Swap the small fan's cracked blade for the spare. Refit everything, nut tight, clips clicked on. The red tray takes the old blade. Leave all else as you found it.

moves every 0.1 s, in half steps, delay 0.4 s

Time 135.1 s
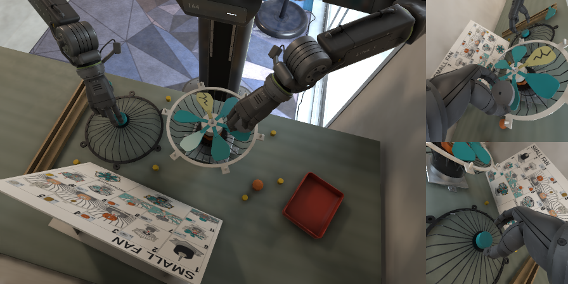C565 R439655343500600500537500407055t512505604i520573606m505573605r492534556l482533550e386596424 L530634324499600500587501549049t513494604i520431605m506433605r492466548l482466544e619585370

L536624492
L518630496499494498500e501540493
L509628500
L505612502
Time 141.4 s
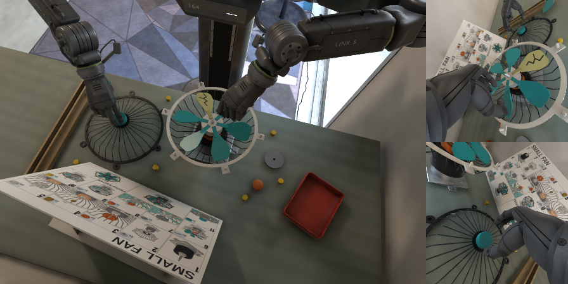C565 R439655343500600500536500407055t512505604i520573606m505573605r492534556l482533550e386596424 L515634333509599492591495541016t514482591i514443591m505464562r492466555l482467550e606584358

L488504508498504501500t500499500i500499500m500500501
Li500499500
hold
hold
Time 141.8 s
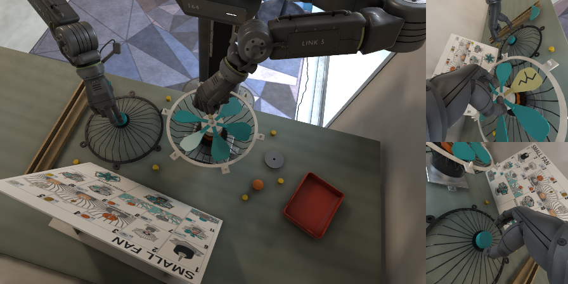C565 R439655343500600500536500407055t512505604i520573606m505573605r492534556l482533550e386596424 L505638337510599489594494533013t514479590i514444592m505463562r492466555l482467550e597582353

L501500502
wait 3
L503514501
L503528501
L503540501
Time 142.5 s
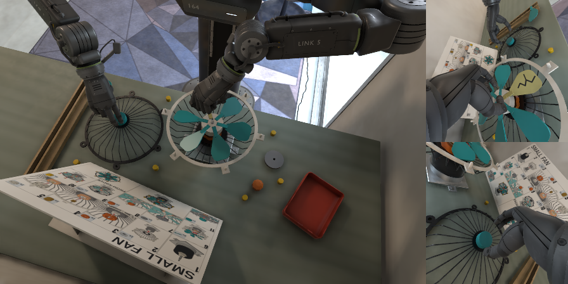C565 R439655343500600500536500407055t512505604i520573606m505573605r492534556l482533550e386596424 L504638337510599488594494533012t514478590i514443592m505463563r492466555l482467550e596582352

L501542502
L501542502
L501536502
L501524502
hold
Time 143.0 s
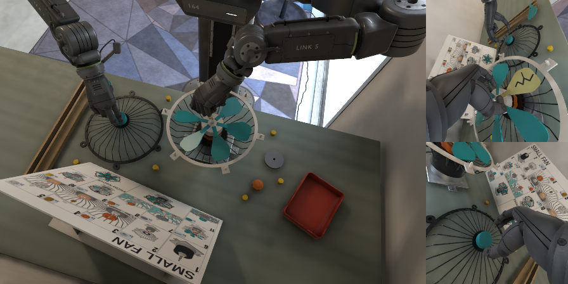C565 R439655343500600500536500407055t512505604i520573606m505573605r492534556l482533550e386596424 L504643337510599488594494533012t514478590i514443592m505463563r492466555l482467550e596585351

Lt501498500i500501501
Lt500495500i500504500
Li500505500
Lt500496500i500505500
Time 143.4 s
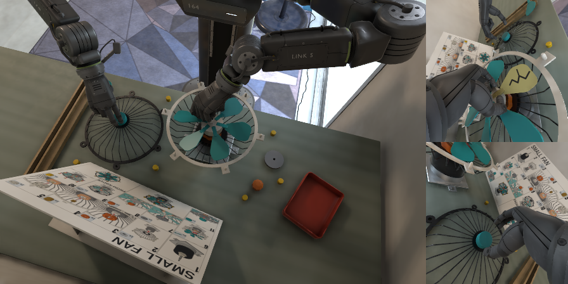C565 R439655344500600500536500407055t512505604i520573606m505573605r492534556l482533550e386596424 L504648337510599488594494533012t514478590i514443591m505463563r492466555l482467550e596588351

Li500505500
Li501505500
Lt500498500i500505500
Lt500503500i501505500
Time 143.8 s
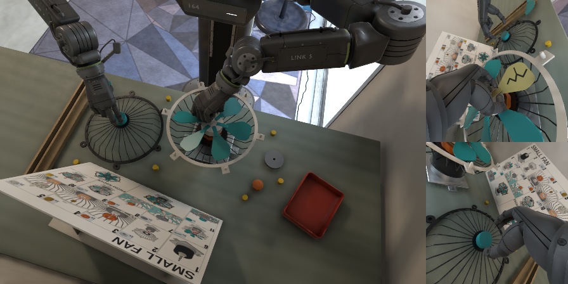C565 R439655344500600500536500407055t512505604i520573606m505573605r492534556l482533550e386596424 L504648337510599488594494533007t514475590i515447591m505464563r492466555l482467550e595588351

Li500505500
Li501506499
Lt501499500i500501499
Lt502494498i501503497m500500498r500500499l500500499
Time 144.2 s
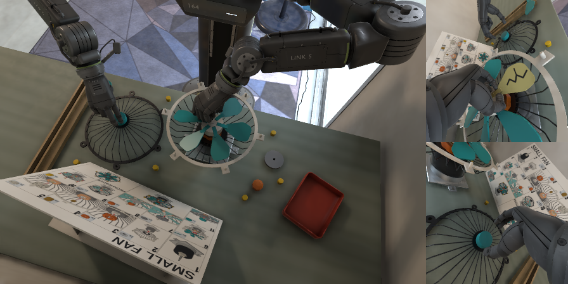C565 R439655344500600500536500407055t512505604i520573606m505573605r492534556l482533550e386596424 L504648337510599488594494533004t514473591i515451592m505464563r492466555l482467550e595588350

L504500500500498500500t502491497i501506496m500500497r500500497l501500498
Lt501491496i501508495
Li501508496m500500497l501500498
Lt502492497i502508496m500500497r500500498l500500498
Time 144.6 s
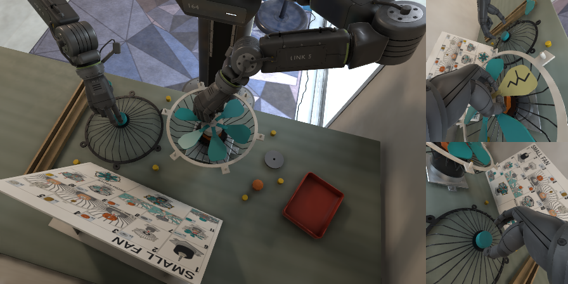C565 R439655344500600500536500407055t512505604i520573606m505573605r492534556l482533550e386596424 L504648337510599488594494533004t514476590i516454592m505464563r492466555l482467550e595588350

Lr500500498
Li501508496m500500497r500500498l500500498
Li498507496r500500498
Li498508496m500500497r500500498l500499498
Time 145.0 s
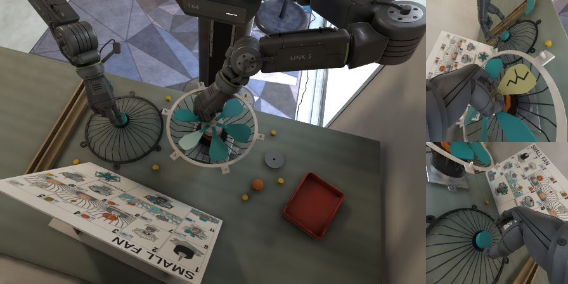C565 R439655344500600500536500407055t512505604i520573606m505573605r492534556l482533550e386596424 L504648337510599489594494533001t514473589i516455591m505463560r492466552l483467548e595588350

Lt500493498i499507497r500500498
Lt502492497i502507496m500500498r500499498l500499498
Lt502495498i501505497m500499498
L503498501t501494498l500499499
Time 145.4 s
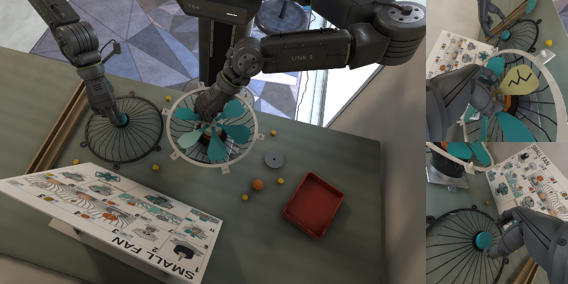C565 R439655343500600500537500407055t512505604i520573606m505573605r492534556l482533550e386596424 L504648337510599489594494533001t514473590i516455591m505463556r492466550l482467545e595588350

L501492502t500497499i498503498r499499499
L500488500i500504498m500500501r499499500
L502484499t502496499l500500501
L504484498i501505497
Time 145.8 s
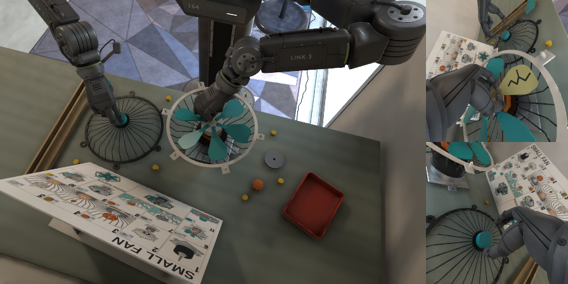C565 R439655343500600500536500407055t512505604i520573606m505573605r492534556l482533550e386596424 L504648337510599489594494533001t515473590i517455592m505463553r492465548l482466543e595588351

L504484500t501494498i501506497
L503482501
L503482501t501495498l500500499
L501480502t501497499i501504498l501500500
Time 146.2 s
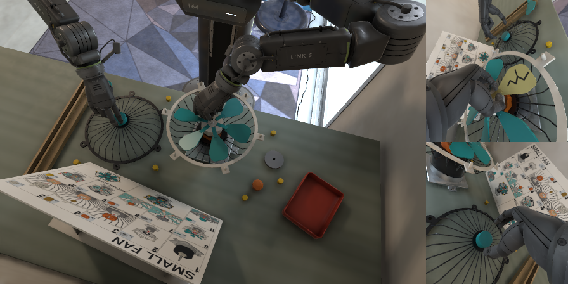C565 R439655343500600500536500407055t512505604i520573606m505573605r492534556l482533550e386596424 L504647337510599489594494533002t514473590i516455592m505463553r491464548l482465543e595587351

L501480502m500500502r500500501l501501501e499488503
L501484502t500497499r500501502l501501502e499486503
Lm500500503
hold
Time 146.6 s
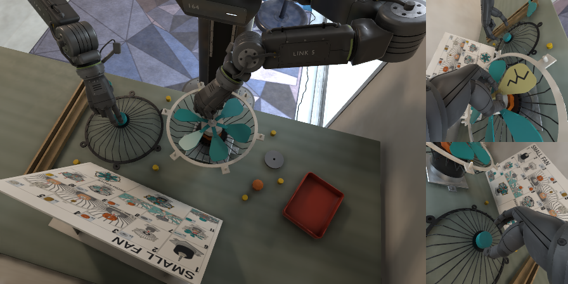C565 R439655343500600500536500407055t512505604i520573606m505573605r492534556l482533550e386596424 L504644337510599489594494533002t514473590i516455592m505463554r491464548l481465543e596586351

hold
hold
hold
hold
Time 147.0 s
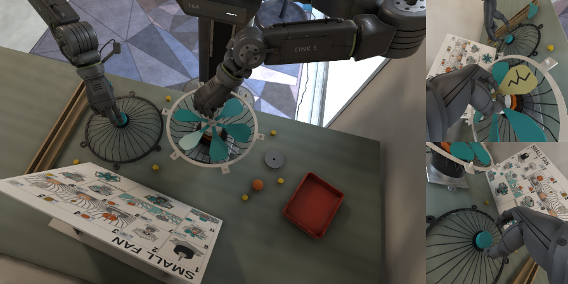C565 R439655343500600500536500407055t512505604i520573606m505573605r492534556l482533550e386596424 L504642337510599489594494533002t514474591i516455592m505463556r491465550l482466545e596584352

hold
L504482500
L513464494
L535452476501494502500
L560452458502486504500
L585468437504480503500
L601486424504476505500
